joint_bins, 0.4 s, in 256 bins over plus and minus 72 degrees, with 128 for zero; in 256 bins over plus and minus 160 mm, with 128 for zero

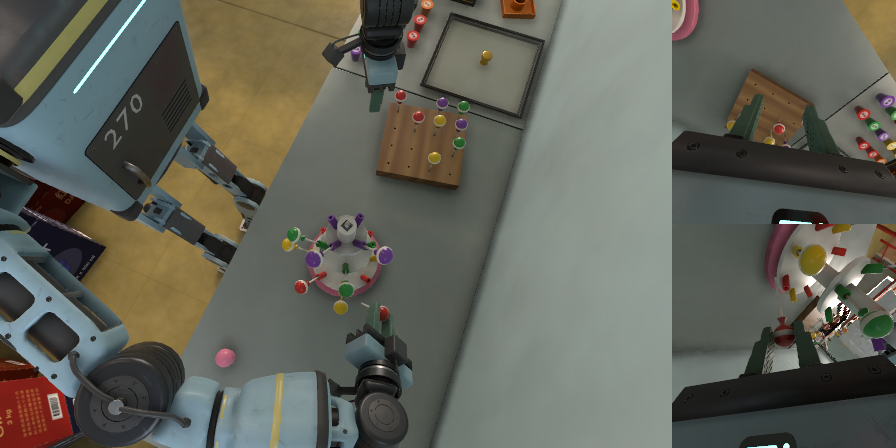R joints 86 26 -82 43 130 -79 -57, 585 -159 935, -16 75 -64, -84 24 49, 25. L joints 98 52 -86 116 87 -92 92, 418 233 1012, -1 0 -100, -48 88 0, 50. Torso joints 491. Base. Camera 532 -232 1609, -13 29 -95, 93 37 -1

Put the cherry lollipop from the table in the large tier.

124 123 132 124 131 132 134 45 128 128 128 128 128 128 128 117 128 128 128 128
